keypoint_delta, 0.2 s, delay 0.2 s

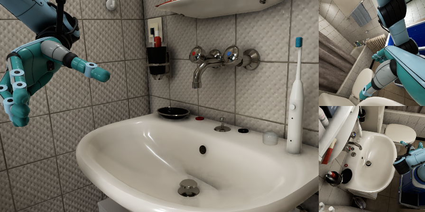R -149 59 414, 70 41 -59, -68 13 -72, 114, tips 18 -13 147, 25 124 148, 5 125 149, -15 125 145, -33 123 122. Camera 253, -1 23 97, 100 6 0

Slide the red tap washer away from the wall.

R500500500491502490509498510t557549493i503526486m500519497r499510497l498503498
